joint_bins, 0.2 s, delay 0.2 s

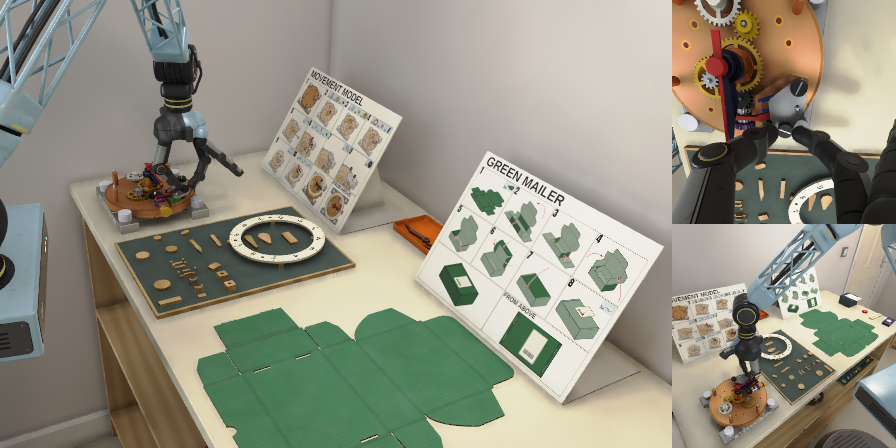R joints -32 37 27 106 -24 41 60, 456 510 87, 1 1 -100, 98 21 1, 16, tips 0 -19 176, 30 125 157, 0 20 178, -30 124 157. Torso joints 524. Base. Camera 290 -1028 804, 29 83 -47, 95 -31 5

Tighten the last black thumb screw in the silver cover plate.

115 126 111 128 143 126 192 0 128 129 127 128 125 130 128 127 128 128 125 131 128 128 128 128
